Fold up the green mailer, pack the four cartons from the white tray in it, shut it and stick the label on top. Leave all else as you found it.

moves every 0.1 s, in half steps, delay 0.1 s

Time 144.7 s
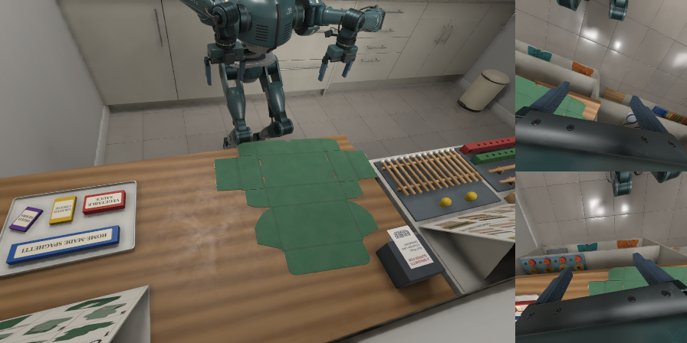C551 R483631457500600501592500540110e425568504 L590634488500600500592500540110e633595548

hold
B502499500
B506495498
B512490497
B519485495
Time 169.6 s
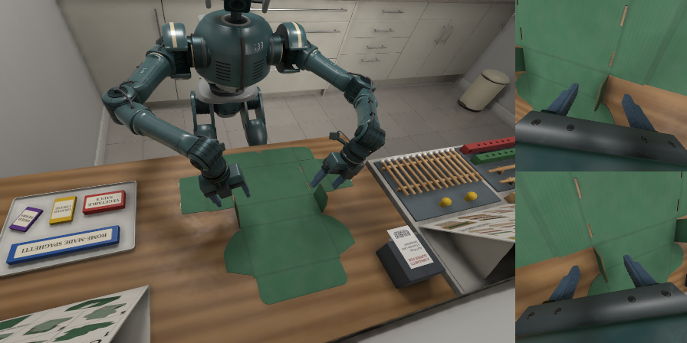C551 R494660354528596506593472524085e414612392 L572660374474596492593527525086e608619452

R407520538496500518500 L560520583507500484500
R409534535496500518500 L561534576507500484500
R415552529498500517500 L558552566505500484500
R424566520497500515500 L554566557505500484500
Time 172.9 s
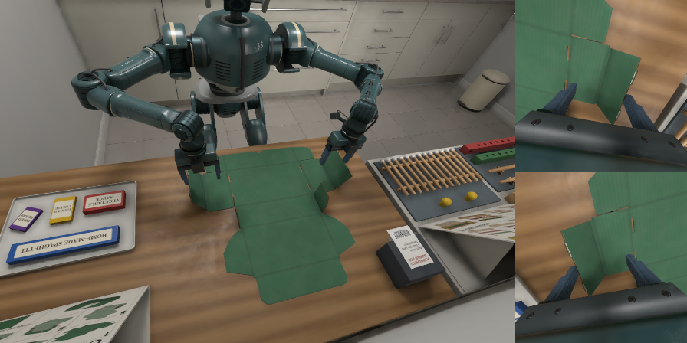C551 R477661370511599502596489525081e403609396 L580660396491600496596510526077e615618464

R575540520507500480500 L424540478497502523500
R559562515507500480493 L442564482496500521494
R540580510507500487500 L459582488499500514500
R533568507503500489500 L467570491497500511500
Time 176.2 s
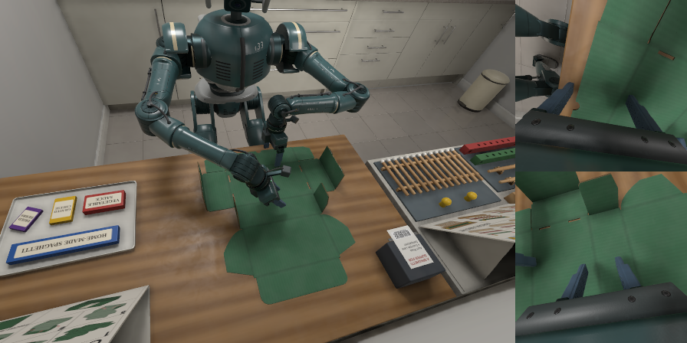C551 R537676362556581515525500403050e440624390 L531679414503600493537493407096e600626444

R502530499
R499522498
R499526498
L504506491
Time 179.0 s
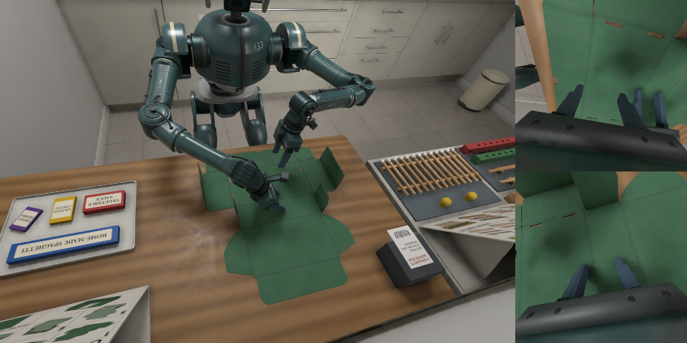C551 R537679362558580515525500403050e440626390 L534663395486598489524493403059e602620445

L508510477506494483500
L507516480506498483484
L507518480506500485500
L506522483505500488492
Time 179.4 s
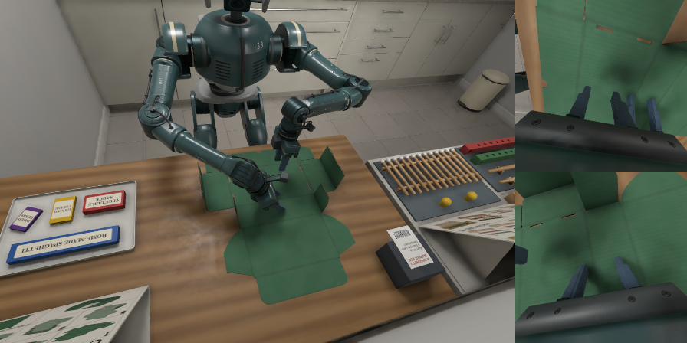C551 R537679362558580515525500403050e440626390 L536665391499600494526494404035e596618440

L505524484
L504524486e495500496
L506524485e495500496
L506522485e496506497
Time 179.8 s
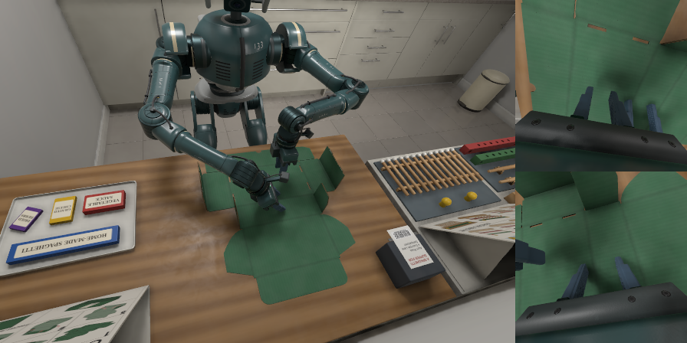C551 R537679362558580515525500403050e440626390 L537670388501600495526494403030e594619438

L504524486500500500500
L503526489
L502526492
L502526495
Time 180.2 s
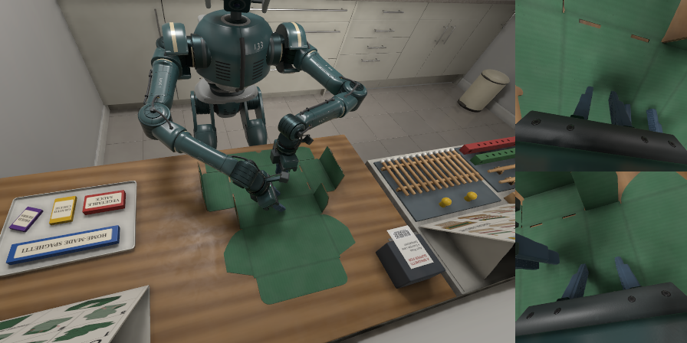C551 R537679362558580515525500403050e440626390 L537675385502600495526494404030e593621438

hold
L501506497
hold
hold
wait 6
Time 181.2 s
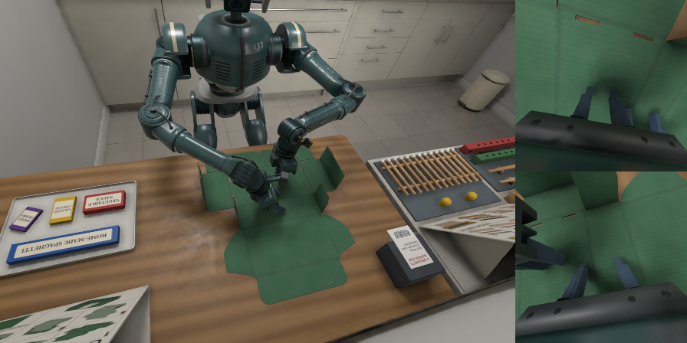C551 R537679362558580515525500403050e440626390 L537677385501600494526494403030e593622438

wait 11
L500496500
L496468514
L493440529
L487436546
L484450562
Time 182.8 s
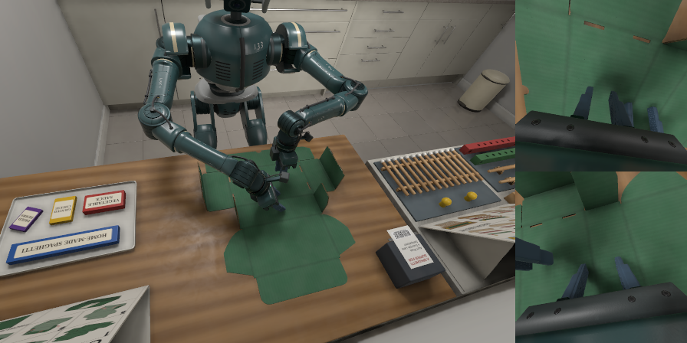C551 R537679362558580515525500403050e440626390 L536668390501600494526494404030e595618439

L479462573
L483468576501500502526
L500462573
L523458570503494501500e535474533
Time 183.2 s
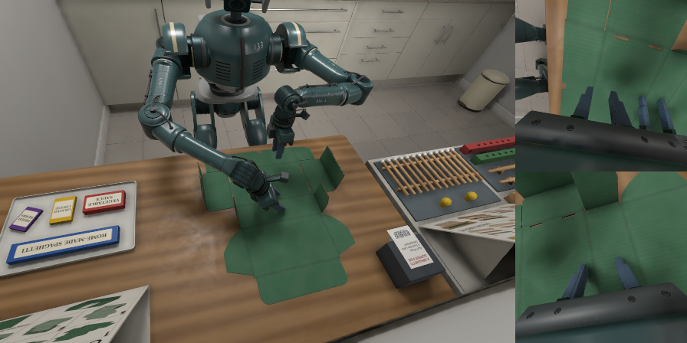C551 R537679362558580515525500403050e440626390 L533660405501600494525493403037e600615443

L537472562503468501500
L546490554504442503500
L552502551505430504500
L552504551505428504500
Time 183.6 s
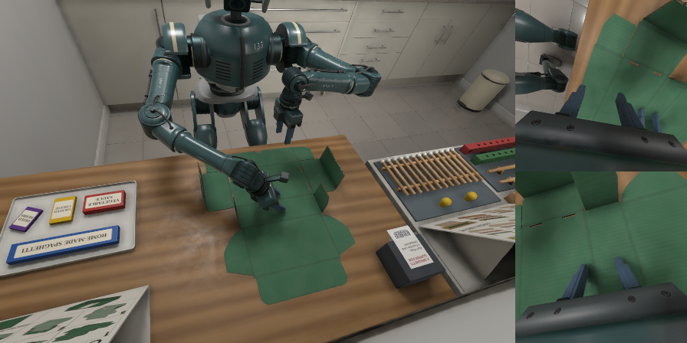C551 R537679362558580515525500403050e440626390 L541654418502600495552495414056e609613453

L550512548504428503500
L544526542505428502500
L530546529505428502500
L515564515504434503500e514522529
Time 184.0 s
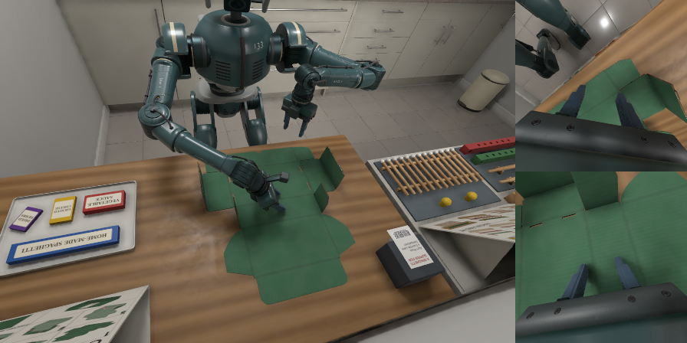C551 R537679362558580515525500403050e440626390 L551658428501600498588498453056e616615465

L506582503501458502500e504530516
L504588500501482502500e502534512
L502558499e498528505
L502522499500500500500e498510501
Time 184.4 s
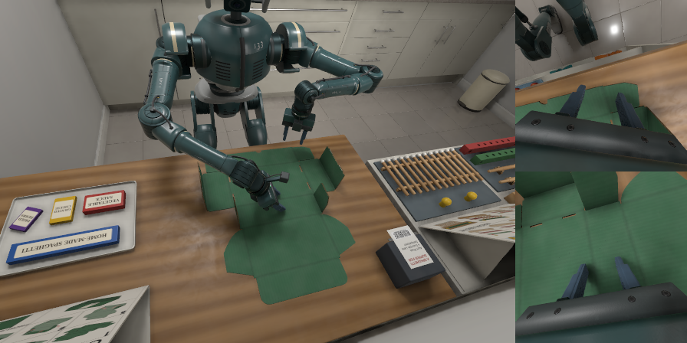C551 R537679362558580515525500403050e440626390 L552675430500600500597500478056e617622468

hold
hold
hold
hold
hold
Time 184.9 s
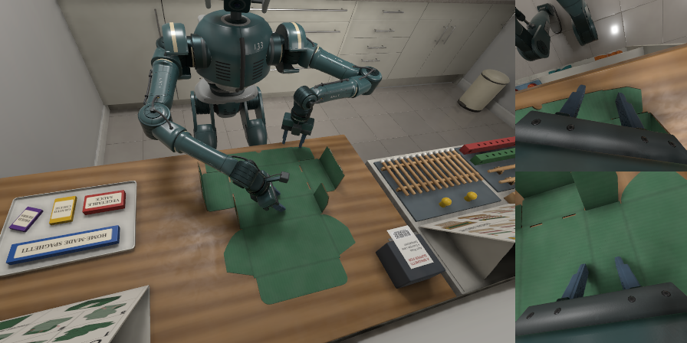C551 R537679362558580515525500403050e440626390 L552676429500600500597499477056e617622468

L501502497
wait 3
L485486490500516500539
L469472481499532498500
L462476473498546497500
L463490470498554497500
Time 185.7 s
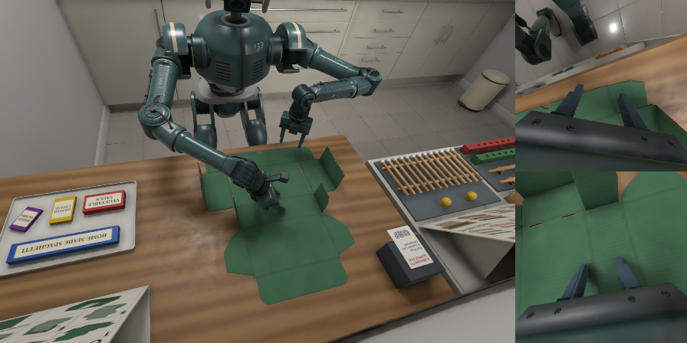C551 R537679362558580515525500403050e440626390 L548672427501600499593498462073e613620460

L465500469499558498500
L465502469499560498500
L465502469498560497500
L463504470496558497500
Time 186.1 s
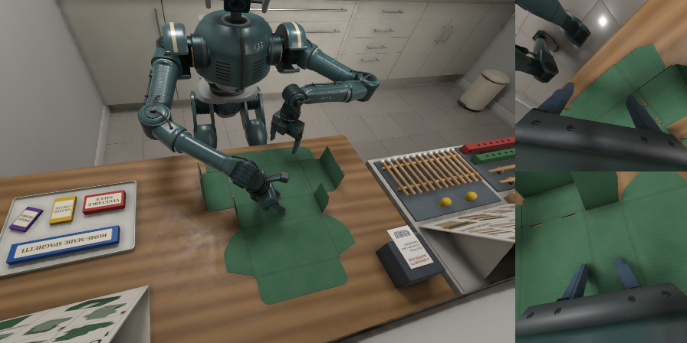C551 R537679362558580515525500403050e440626390 L540671421502600497568496427095e607621451

L464510472497558499500e473498467
L466518476497556499500e472498470
L471528482499542498500
L477534488499524498500
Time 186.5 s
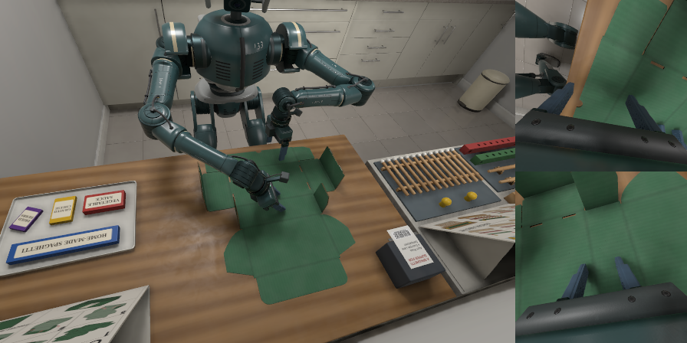C551 R537679362558580515525500403050e440626390 L532674415502600494532494406095e601621444

L489530492499510498500
L496520493498504501500
L503510489
L506506485
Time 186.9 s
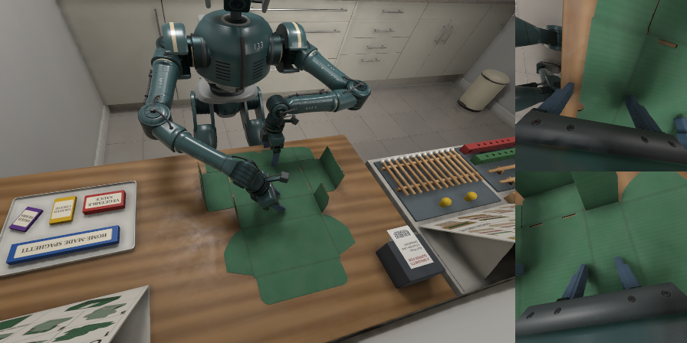C551 R537679362558580515525500403050e440626390 L529679414502600493525493403095e599623443

L507506480
L508506477
L507504476
L508504477
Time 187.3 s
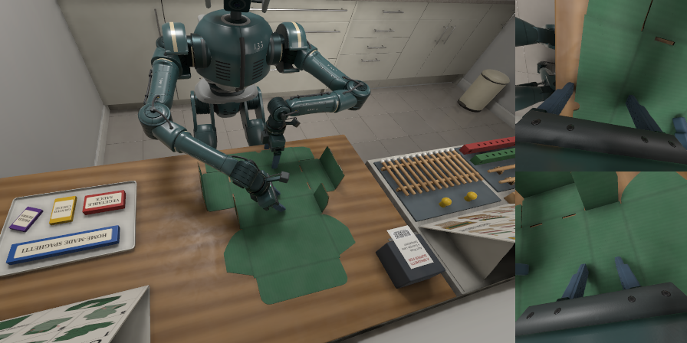C551 R537679362558580515525500403050e440626390 L530679411501600495525495403096e599623443

L505504481
L506502483
L506502483495498498507
hold
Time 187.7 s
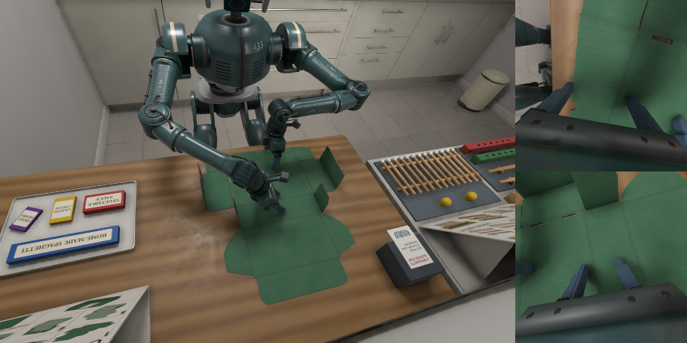C551 R537679362558580515525500403050e440626390 L530679411501600496524496403098e599623443

hold
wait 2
L506494483
L506486483
L506478485
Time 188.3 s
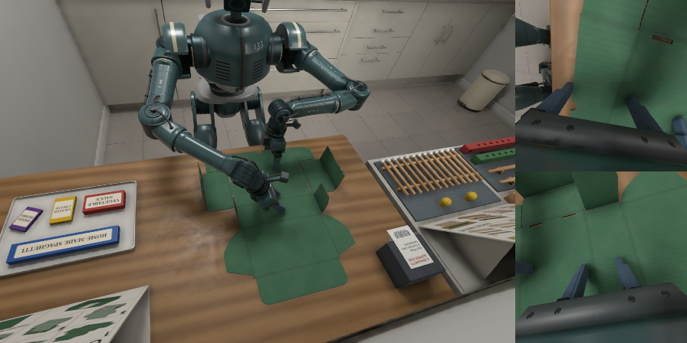C551 R537679362558580514525500403049e440626390 L531678410502600496524495403098e599623443

L503476485
L505476484
L505474481
L508464473
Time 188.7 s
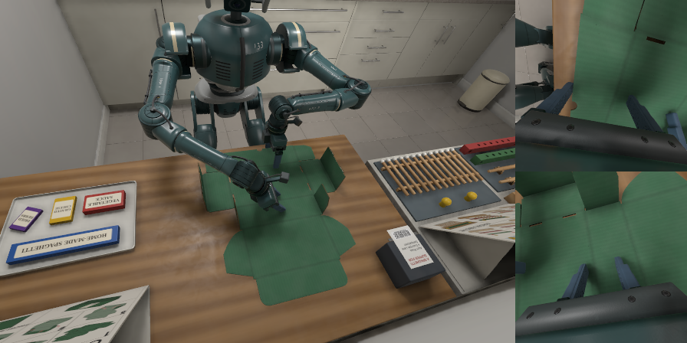C551 R537679362558580514524500403049e440626390 L531674410502600496524495403098e599620442

L509454463
L512452452
L515462448
L509478463
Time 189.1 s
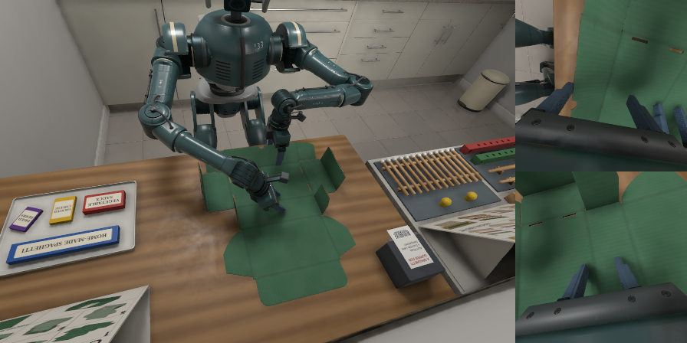C551 R537679362558580514524499403048e440626390 L532665405502600496524496403098e598616441

hold
hold
hold
L507500476493496499490
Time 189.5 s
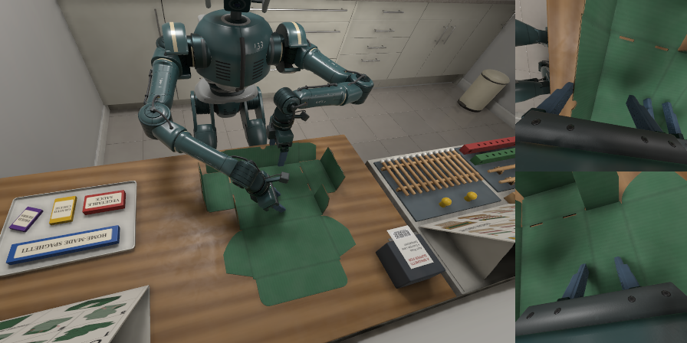C551 R537679362558580514524499403048e440626390 L533663402502600496524496403097e598615441

L509496463
L511498457
L512510459493496499470
L511518462
